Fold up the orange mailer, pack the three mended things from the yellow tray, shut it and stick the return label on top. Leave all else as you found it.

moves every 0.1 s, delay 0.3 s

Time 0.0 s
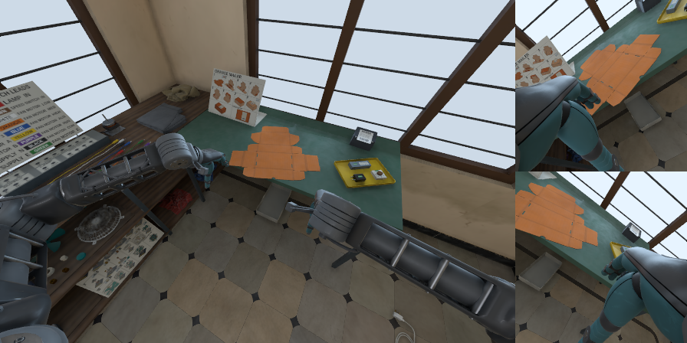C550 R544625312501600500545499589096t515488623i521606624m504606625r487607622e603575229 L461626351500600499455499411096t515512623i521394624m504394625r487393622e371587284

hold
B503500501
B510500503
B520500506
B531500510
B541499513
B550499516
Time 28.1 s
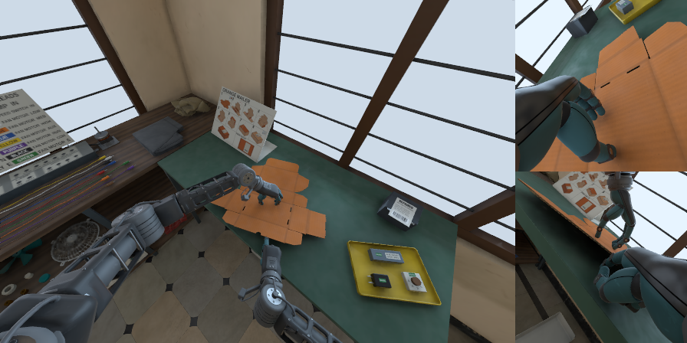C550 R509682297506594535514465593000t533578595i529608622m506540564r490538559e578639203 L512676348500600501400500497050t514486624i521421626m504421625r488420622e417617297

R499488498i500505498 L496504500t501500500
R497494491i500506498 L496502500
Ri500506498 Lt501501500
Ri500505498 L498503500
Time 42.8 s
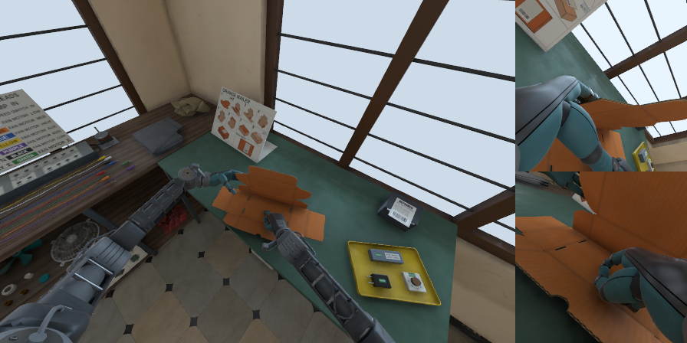C550 R510683325474595517500482598000t533578595i529610621m506540564r490538559e575632218 L482646358586503449452467418096t515512623i521394624m504394625r488394622e396626280

R501504498 L475501513512503513500m500503500r500502500
R501502498 L487500500513508513500t500497501i500503501m500504500r500503500
R502498499 L495499492514510513500r500501500
R501493500i498495502 L497498490514511512500t500497501i500502501m500501500r500503500
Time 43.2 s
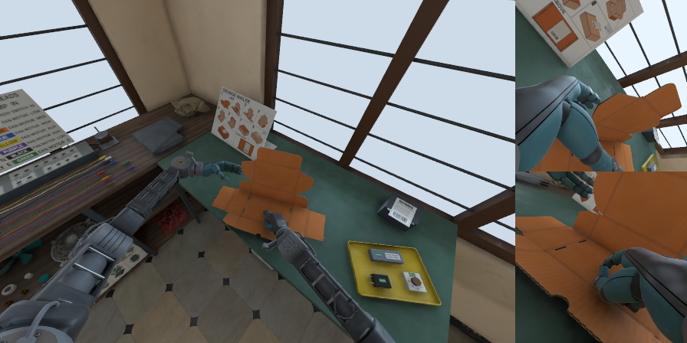C550 R510683325474595517500482598000t533578595i528610621m506540564r490538559e576632218 L470647370587514453460464416096t515511623i521395625m504395625r487396622e394620286

R501487500i499496502 L497498490513511512500t500492502i500504501m500502500
R500482500i501499501 L498498490513511511500t500496501i500503500m500501500r500504500
R499479498500500499500i502503499 L498498491513511511500t500489502i500506501m500503500r500502500
R498480494500500498500i502504499e507495501 L500499490513512511500t500499499i500503499m500505500r500503500
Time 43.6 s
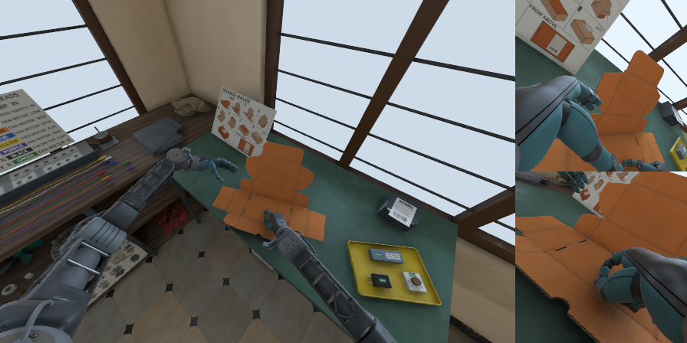C550 R510681324474595515500484599000t533578595i526606622m506540564r490538559e576631219 L467647367576537446454472416095t515508624i521398625m504398625r488399622e391615287

R498484488501502497500i501503499e507498496 L503499490514512510500t500493501i500504501m500504500
R498489483502503496500 L508500490514512509500t500506498i500498499m500501500r500501500
R497494479502504495500 L512502490514513508500t500498500i500502500m500502500r500503500
R497498478501504495500 L516502490514513508500t501487500i500509500m500505500r500505500
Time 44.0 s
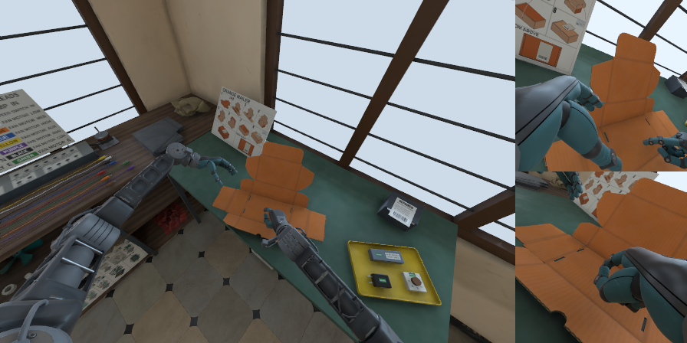C550 R510673323476596516500484599000t533578595i528609622m506540564r490538559e579630219 L466647363559558444444480419081t515500626i521405626m504402625r488402622e389612288

R497499478502504495500 L520503491514514506500t500498499i500503499
R498500478502504495500 L524503492514514505500t500501499i500502499m500505500r500504500
R498500477502504495500 L527505492513515504500t500502499i500500499m500502500
R497500477501504495500 L529505492513515504500t500501500i500502500r500501500
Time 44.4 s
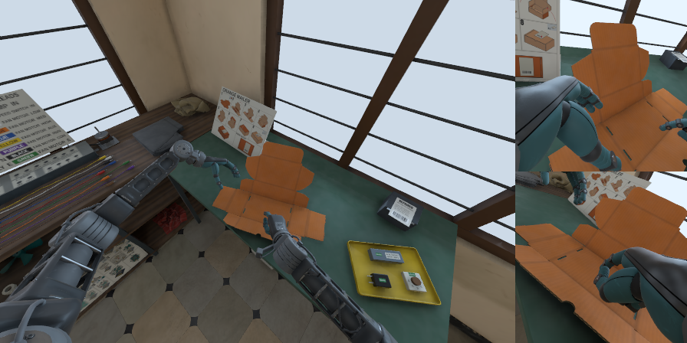C550 R509671315483597519504481598000t533578595i528609622m506540564r490538559e579633214 L470648360542575449432488427070t515493626i521410626m504406625r488406622e390611289

R497500478501504495500 L529506492513515504500t500495500i500504500m500502500r500503500
R497500478502503495500e500504492 L529505491514515504500t500499500i500502500m500501500r500501500
R497501478502503494500 L530505491514515503500t500494500i500505500m500502500r500504500
R498502478502504494500 L530505491514515503500t500500499i500502500r500501500
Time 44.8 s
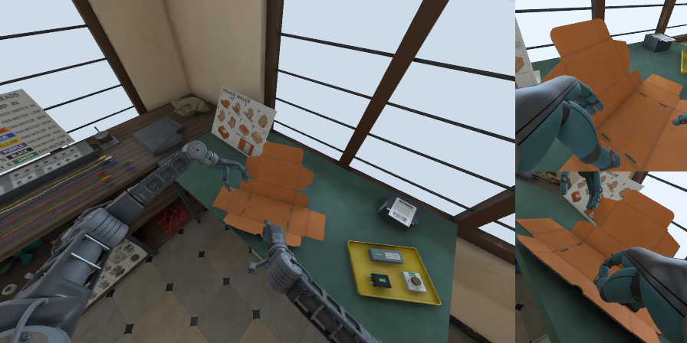C550 R508671306491597523508478597000t533578595i528609622m506540564r490538559e579636208 L481651357527586457419496442071t515496625i521411625m504409625r488409622e396613292

R497505479502504495500 L529506492513515504500t500497500i500502500m500505500r500504500e517500507
R497509480502503496500 L528506492513515504500t500497500i500503500m500505500r500505500e517499507
R497514484502502497500 L528506492513515504500m500505500
R498517488502502498500 L529507491514515503500t500496500i500504500m500505500r500505500
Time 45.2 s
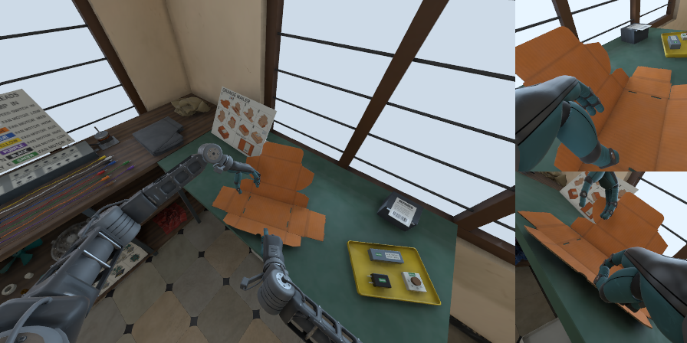C550 R508671297500597526512474596000t533578595i528609622m506540564r490538559e578638204 L492653354515594470408502460064t515492624i521415625m504411625r488412622e403614295

R498519492 L529509491514515503500t500496500i500503500m500501500
R498518495501500499500 L527516491513514503500t499500500i500501500m500501500r500501500
R499515497 L523530493511511503500t500495500i500504500m500502500r500502500
R500511497501500500500 L516542495508508502500t500499500i500501500m500501500r500501500
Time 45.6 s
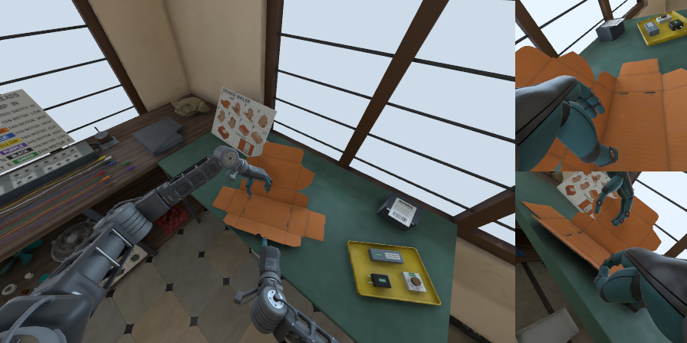C550 R507677291504596529514471595000t533578595i528609622m506540564r490538559e577641200 L503656351505599486402502481055t515488624i521419625m504417625r488418622e411615297

R500507498 L508542497t500494500i500504500m500502500
R499504498e502500501 L502530499t500501500i500499500m500502500
R499502500 L500516500500500500500
hold
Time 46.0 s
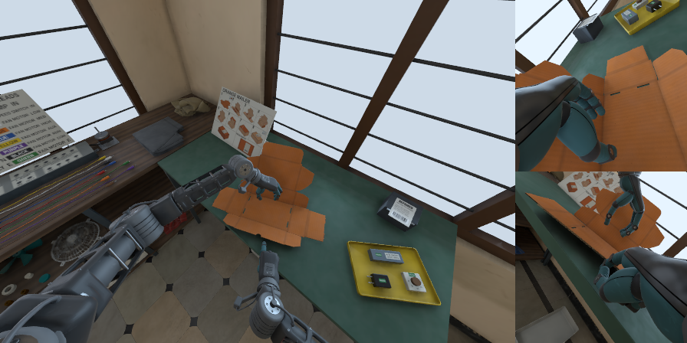C550 R507682290505595530513469594000t533578595i528609622m506540564r490538559e576642198 L512669349500600500400500496050t515485624i521421625m504419625r488420622e417619296

L500500500
hold
hold
hold
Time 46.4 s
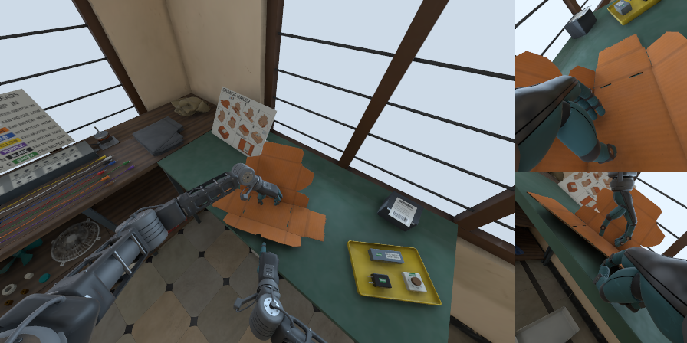C550 R506683289505595530513469594000t533578595i528609622m506540564r490538559e577641199 L512675349500600500400500496050t515486624i521421625m504420625r488420622e418621295

hold
L500499501
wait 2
L500500501
hold
L500500500
